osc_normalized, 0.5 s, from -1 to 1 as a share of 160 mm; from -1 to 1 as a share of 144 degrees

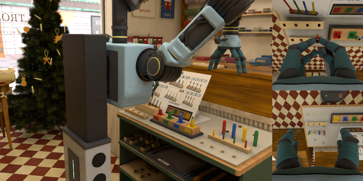R 390 -270 356, 0 0 -100, 0 100 0, 112, tips 19 -66 131, 19 66 131, -19 66 131, -19 -66 131. L 404 210 176, 0 1 -100, 0 -100 -1, 6, tips 18 11 130, 19 -12 131, -19 -7 128, -19 7 128. Base. Camera -483 -801 481, 60 77 -23, 79 -61 1

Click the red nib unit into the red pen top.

[0.000, -0.006, -0.001, 0.000, 0.000, 0.000, -1.00, 0.000, 0.000, 0.000, 0.000, 0.000, 0.000, 0.000, 0.000, 0.000, 0.000, 0.000, 0.000, -0.102, -0.448, -0.031, 0.000, 0.000, 0.000, 1.00, 0.000, 0.000, 0.000, 0.000, 0.000, 0.000, 0.000, 0.000, 0.000, 0.000, 0.000, 0.000, 0.000, 0.000, 0.000]
